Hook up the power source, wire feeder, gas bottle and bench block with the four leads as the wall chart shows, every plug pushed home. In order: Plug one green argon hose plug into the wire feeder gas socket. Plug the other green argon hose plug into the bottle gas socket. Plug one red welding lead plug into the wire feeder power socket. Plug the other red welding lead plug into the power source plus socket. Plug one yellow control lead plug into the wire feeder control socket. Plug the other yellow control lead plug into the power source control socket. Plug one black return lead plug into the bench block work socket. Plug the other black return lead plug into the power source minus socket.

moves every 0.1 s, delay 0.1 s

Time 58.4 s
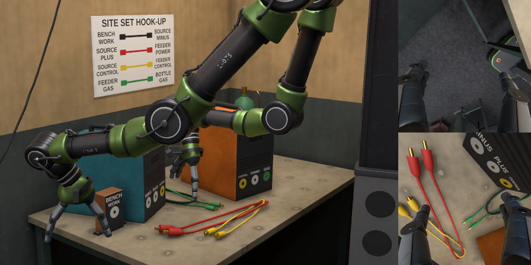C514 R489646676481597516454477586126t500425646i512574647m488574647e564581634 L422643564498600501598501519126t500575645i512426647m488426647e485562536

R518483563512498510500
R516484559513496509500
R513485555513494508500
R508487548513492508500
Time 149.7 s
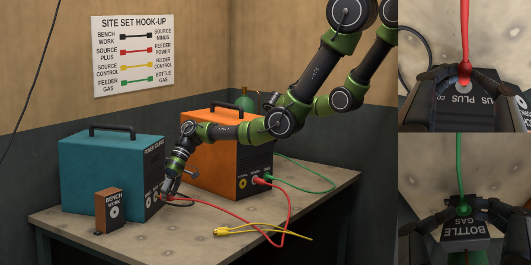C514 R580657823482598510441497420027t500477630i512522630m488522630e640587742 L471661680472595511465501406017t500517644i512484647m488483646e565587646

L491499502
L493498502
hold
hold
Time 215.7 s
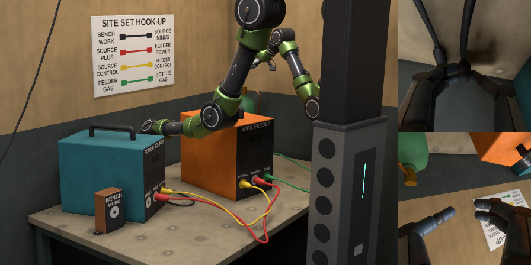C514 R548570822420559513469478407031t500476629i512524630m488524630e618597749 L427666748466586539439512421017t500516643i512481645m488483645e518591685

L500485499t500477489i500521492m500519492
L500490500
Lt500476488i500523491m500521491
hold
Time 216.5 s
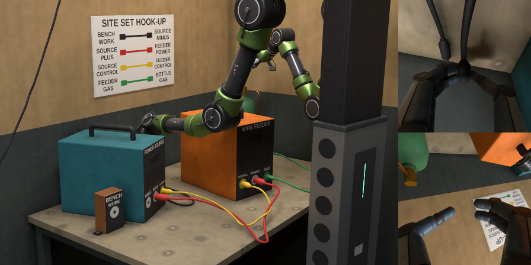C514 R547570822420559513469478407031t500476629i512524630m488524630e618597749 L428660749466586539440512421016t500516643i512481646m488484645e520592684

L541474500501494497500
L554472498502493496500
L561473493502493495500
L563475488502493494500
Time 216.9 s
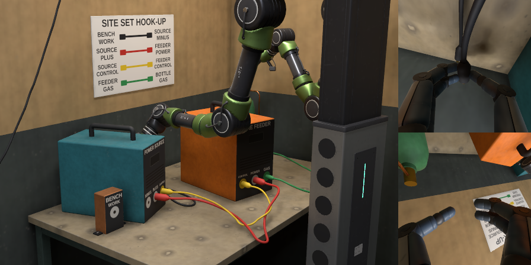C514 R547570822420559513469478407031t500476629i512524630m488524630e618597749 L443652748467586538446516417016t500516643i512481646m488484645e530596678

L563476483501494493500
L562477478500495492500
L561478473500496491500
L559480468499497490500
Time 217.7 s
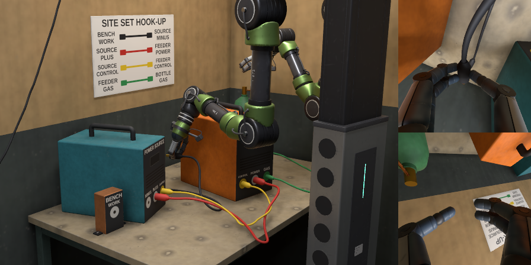C514 R548570822420559513469478407031t500476629i512524630m488524630e618597749 L481638728482592535456524413016t500516643i512481646m488484645e549599656

L527492445496508487500
L515497442497510487500
L505500440497510488500
L496503438497509491500
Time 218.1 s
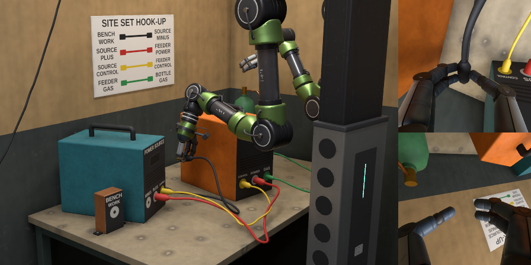C514 R548570822420559513469478407031t500476629i512524630m488524630e618597749 L488637709499595532451528417016t500516643i512481646m488484645e559597648

L488504435497507494500
L483505434497505497500
L480504433496503499500
L479505433495501500500
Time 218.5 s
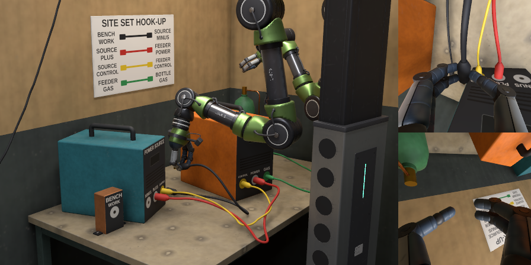C514 R547570822420559513469478407031t500476629i512524630m488524630e618597749 L483638688507595530447529420016t500516643i512481646m488484645e566596651

L479505433495499501500t500477489i500524490m500520492
L480507433495499503500
L480509433496499504500
L479513434496501506500
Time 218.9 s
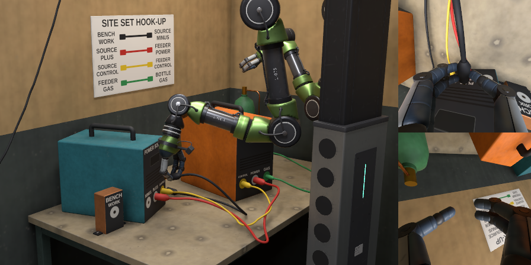C514 R547570822420559513469478407031t500476629i512524630m488524630e618597749 L476640666505596526447525419016t500516643i512481646m488484645e568597658

L478516436497502507500
L475520441498505510500
L473523447500507512500
L470525455500507515500
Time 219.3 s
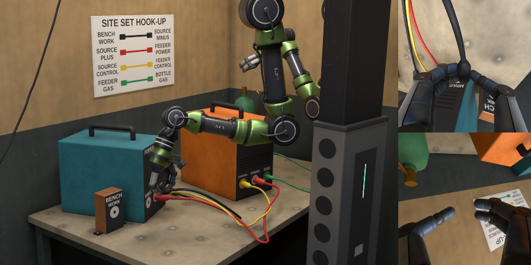C514 R547570822420559513469478407031t500476629i512524630m488524630e618597749 L468647646498597525441519421016t500516643i512481646m488484645e564597664

L468525462501507516500
L467524470501506517500
L467523476501504517500
L468520484500503516500
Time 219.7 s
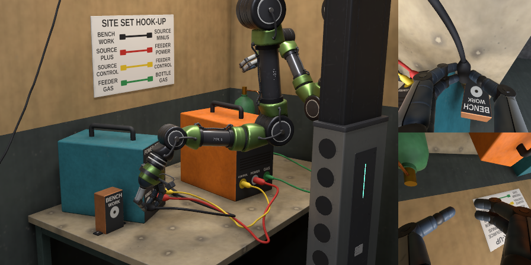C514 R547570822420559513469478407031t500476629i512524630m488524630e618597749 L457655636482594528433509426016t500516643i512481646m488484645e559598665

L470517491500501513500
L475513498500501510500
L481509503i500524488
L489505504
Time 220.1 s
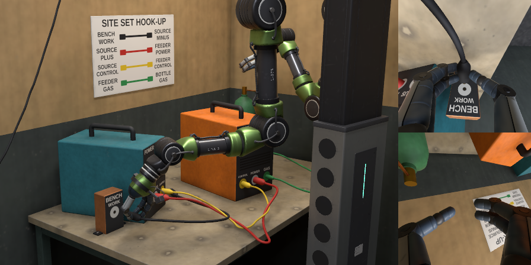C514 R547570822420559513469478407031t500476629i512524630m488524630e618597749 L448660634471592528432501427016t500516643i512481646m488484645e555598664

hold
L498500500500500501500
hold
hold
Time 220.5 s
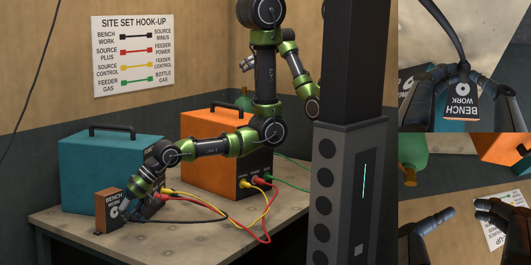C514 R547570822420559513469478407031t500476629i512524630m488524630e618597749 L446661635470591528432500427016t500516643i512481646m488484645e555599663

L501499500
hold
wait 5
L496499504500501500500
L491499509500502500500
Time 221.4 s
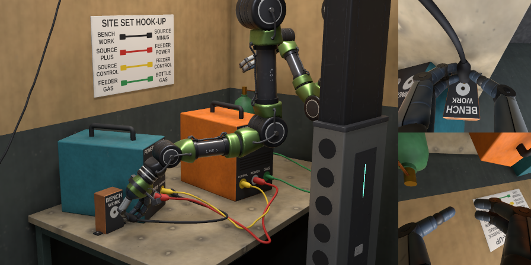C514 R547570822420559513469478407031t500476629i512524630m488524630e618597749 L446661635470591528432500427016t500516643i512481646m488484645e555599663

L487499512
L487500513500502499500
L489500511
L491499508500501500500
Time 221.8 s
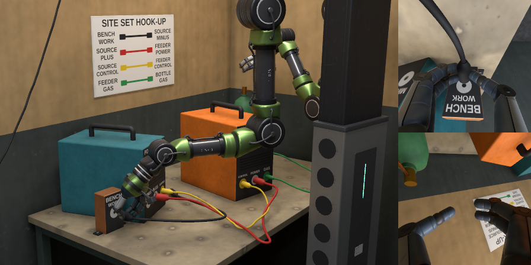C514 R547570822420559513469478407031t500476629i512524630m488524630e618597749 L442661639471591529430501428016t500516643i512481646m488484645e552599662

L492499506
L492499506
L492499507
L493499506
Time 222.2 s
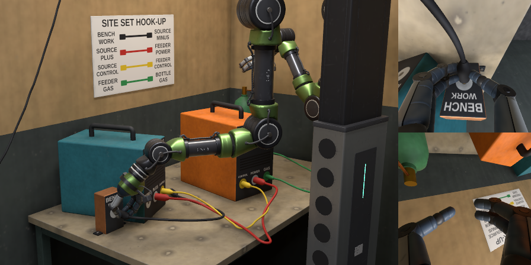C514 R547570822420559513469478407031t500476629i512524630m488524630e618597749 L439661642471591528430500428016t500516643i512481646m488484645e550599661

L495499504
Lt500478490i500525488
hold
hold
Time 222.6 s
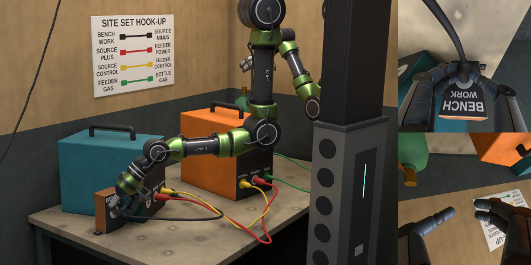C514 R547570821420559513469478407031t500476629i512524630m488524630e618597749 L438661642471591528430500428016t500516643i512481645m488484645e549599661

hold
hold
L497499503
L494499505
L491499507
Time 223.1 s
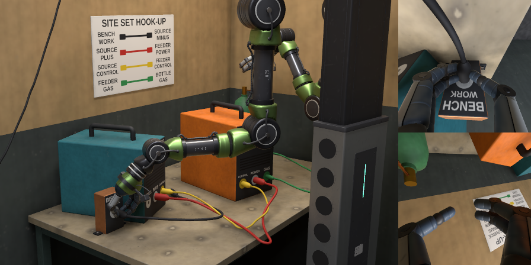C514 R547570822420559513469478407031t500476629i512524630m488524630e618597749 L437661643471591528430500428016t500516643i512481645m488484645e549599661

L490499508
L488499509
L487499510t500476487i500522491
L489499508
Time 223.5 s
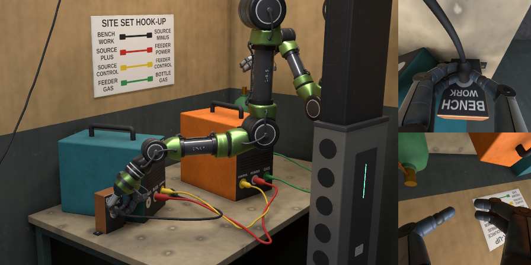C514 R548570821420559513469478407031t500476629i512524630m488524630e618597749 L436661644472592528430500428016t500516643i512481645m488484645e547599660

hold
L495498503
L500498499
L503499497
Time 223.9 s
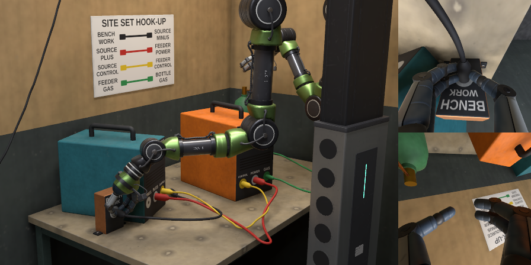C514 R548570821420559513469478407031t500476629i512524630m488524630e618597749 L436661644472592528430501428016t500515642i512481646m488484645e547599660

L505499496
L505499497
hold
hold
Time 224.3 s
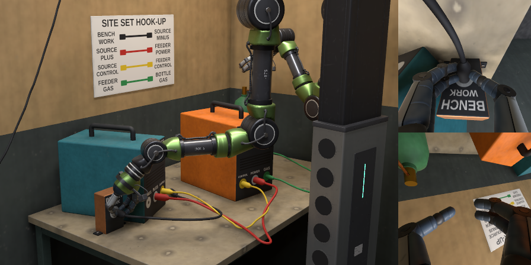C514 R547570822420559513469478408031t500476629i512524630m488524630e618597750 L436661644471591529430500429016t500516642i512481646m488484645e548599661

hold
hold
hold
L501499501
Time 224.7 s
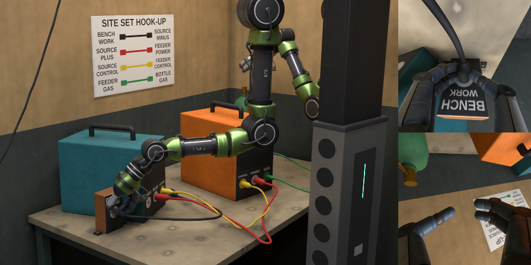C514 R547570822420559513469478407031t500476629i512524630m488524630e618597749 L436661644471591529430500428016t500516642i512481646m488484645e548599661

L498499503
L494499505
L492499507
L492499507
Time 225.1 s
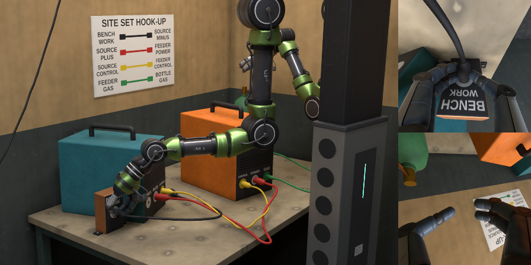C514 R548570821420559513469478407031t500476629i512524630m488524630e618597749 L436661644471592528430500428016t500515642i512481646m488483645e547599660

L493499506
L496499503
L499499500
L501499499
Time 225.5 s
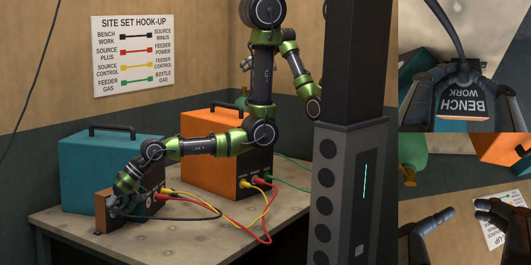C514 R548570821420559513469478407031t500476629i512524630m488524630e618597749 L436661644472592528430501428016t500515642i512481646m488484645e547599660

L502499499
hold
hold
L501499500
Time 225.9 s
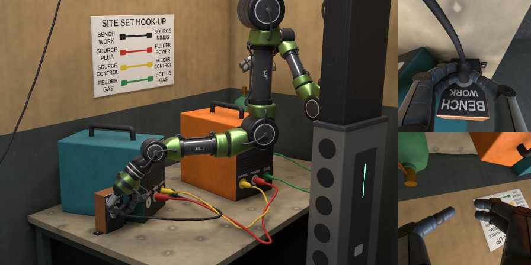C514 R547570822420559513469478407031t500476629i512524630m488524630e618597749 L436661644471591529430500428016t500515642i512481646m488484645e548599660

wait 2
Lt500482492i500517494m500515494
Lt500494497i500506498m500505498
Lt500501500i500499500m500499500
L501500500t500502500i500498500m500498500
Lt500503500i500497500m500497500
Li500497500m500497500
Lt500502500
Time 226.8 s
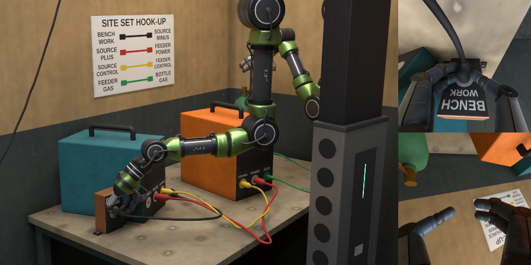C514 R547570822420559513469478407031t500476629i512524630m488524630e618597749 L436661644471591529430500428023t500519642i512477646m488480646e548599660

Li500499500
Lt500502501i500499500m500497500
Lt500504502m500496501
Lt500505502i500499500
Lt500504502
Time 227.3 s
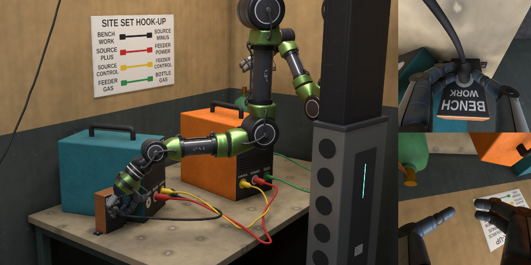C514 R547570822420559513469478407031t500476629i512524630m488524630e618597749 L436661644471591529430500428030t500523644i512476646m488476646e548599660

L501497499t500503501i500499500
L504489497m500499500
L508480495499499499500
L518472494498498496500
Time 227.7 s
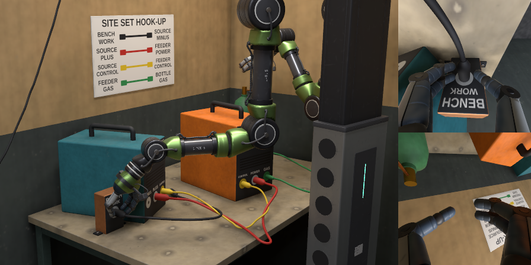C514 R547570822420559513469478407031t500476629i512524630m488524630e618597749 L437658643471592528430500428034t500526645i512475646m488475647e549599661

L527468493496497494500
L536470495496496491500
L542474499496496489500
L545479506496495487500
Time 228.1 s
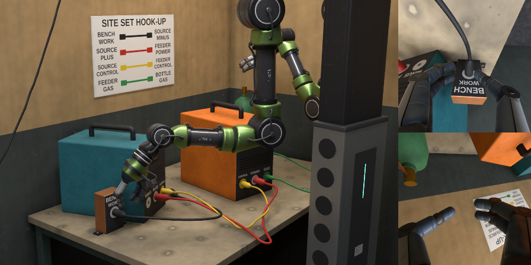C514 R547570822420559513469478407031t500476629i512524630m488524630e618597749 L448649641478595523433503425034t500526645i512475646m488475647e555599662

L547482512497495486500
L546485522498495485500
L544485531500496485500
L541486541501497486500
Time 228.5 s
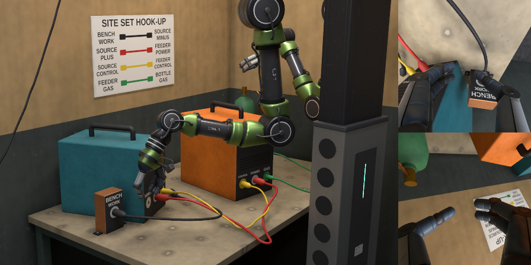C514 R547570822420559513469478407031t500476629i512524630m488524630e618597749 L463643647492598519439511422034t500526645i512475646m488475647e563597662

L539487549503498487500
L536489555504499488500
L534491559504501489500
L531495561504504491500
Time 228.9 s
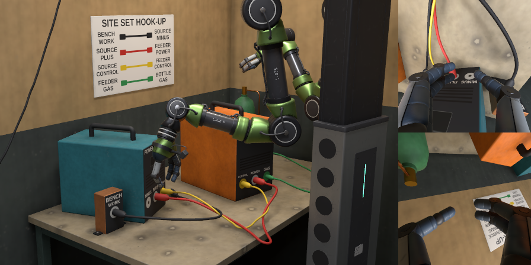C514 R547570822420559513469478407031t500476629i512524630m488524630e618597749 L476639665505597522442521421034t500526645i512475646m488475647e567597658

L529498563505506493500
L528502564505508496500
L527506564505509498500
L525510564505511500500
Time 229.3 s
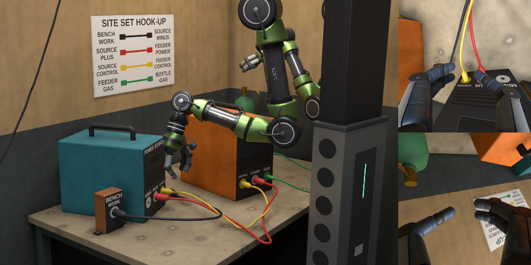C514 R547570822420559513469478407031t500476629i512524630m488524630e618597749 L485639686512596525438527427034t500526645i512475646m488475647e567596651

L523513564506512502500
L521515563506513504500
L518517560507513506500
L512517555506512507500
